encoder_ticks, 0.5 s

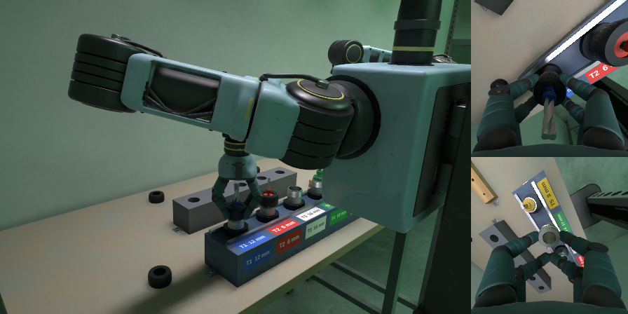R joints 104 74 -85 140 107 -99 -83, 311 -227 256, 0 -1 -100, -88 48 0, 25, tips 18 -21 130, 19 20 131, -19 5 127, -19 -5 126. L joints 108 44 -114 132 -89 73 -43, 332 121 137, 0 1 -100, -63 -78 0, 26, tips 20 20 129, 19 -22 130, -19 -22 130, -19 22 130. Torso joints 705. Base. Camera -195 601 490, 71 -64 -31, -66 -75 2
3232,2887,1085,3641,3265,918,1099,25,18,-21,130,19,20,131,-19,5,127,-19,-5,126,3274,2547,745,3555,1041,2878,1554,26,20,20,129,19,-22,130,-19,-22,130,-19,22,130,705,0,0,2048

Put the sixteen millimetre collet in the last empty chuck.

3173,2549,1027,3538,3174,1018,1318,10,18,-2,123,19,-9,117,-19,-9,119,-19,9,118,3272,2550,750,3559,1039,2881,1058,11,18,-7,116,20,21,101,-18,22,101,-18,-22,101,705,0,0,2048
